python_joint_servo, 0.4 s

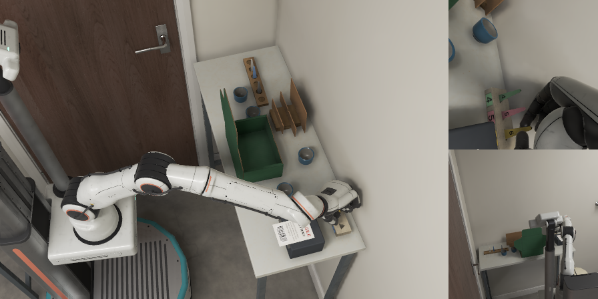R joints 17 44 64 37 50 -118, 877 -123 53, 40 -16 -90, 61 78 13, 0, tips 25 52 154, 26 78 157, 9 62 97, -14 58 87, -31 57 78. Torso joints 432. Base. Camera 470 -794 1541, 3 55 -84, 99 -12 -4
arm.servo_j([0.298, 0.764, 1.120, 0.645, 0.881, -2.059])
arm.gripper.move(0.000)
arm.move_thumb(0.025, 0.052, 0.154)
arm.move_index(0.026, 0.078, 0.157)
arm.move_middle(0.009, 0.062, 0.097)
arm.move_ring(-0.014, 0.058, 0.087)
arm.move_little(-0.031, 0.057, 0.078)
torso.move(0.432)
base.move(0.000, 0.000, 0.000)

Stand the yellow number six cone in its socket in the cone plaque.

arm.servo_j([0.297, 0.766, 1.127, 0.655, 0.873, -2.067])
arm.move_thumb(0.024, 0.054, 0.153)
arm.move_index(0.026, 0.075, 0.156)
arm.move_ring(-0.014, 0.058, 0.086)
arm.move_little(-0.030, 0.057, 0.078)
